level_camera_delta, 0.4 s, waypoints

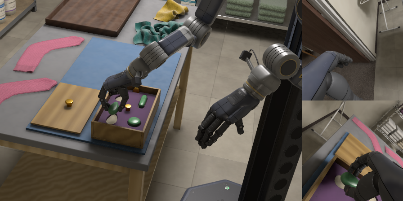R -45 918 1268, 0 100 0, -98 0 20, 26, tips 15 27 124, 24 68 125, 6 68 125, -10 43 56, -22 42 51. L 238 741 938, 0 100 0, 93 0 37, 96, tips 15 12 123, 21 -106 124, 4 -106 125, -13 -107 122, -28 -104 102. Base. Camera 1025, 5 57 82, 100 -8 0

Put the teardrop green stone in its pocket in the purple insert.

R500532502500497501485t501515496i499492498m501492497r500500500l500500500 L500500500500500500500
